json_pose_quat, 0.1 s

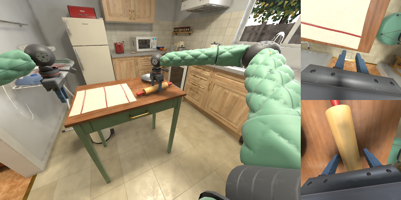R 775 -373 886, 0 0 -100, -98 -20 1, 75. L 734 190 958, 0 0 -100, -100 1 0, 30. Base. Camera 144 -38 1240, 76 -34 -55, -41 -91 0
{"right": {"position": [0.775, -0.373, 0.886], "rotation": [0.003, 0.773, -0.634, -0.001], "gripper": 0.075}, "left": {"position": [0.734, 0.190, 0.958], "rotation": [0.001, 0.703, -0.711, 0.001], "gripper": 0.030}, "base": [0.000, 0.000, 0.000]}

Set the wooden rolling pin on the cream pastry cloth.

{"right": {"position": [0.775, -0.374, 0.883], "rotation": [0.003, 0.773, -0.635, 0.000]}, "left": {"position": [0.735, 0.190, 0.957]}}
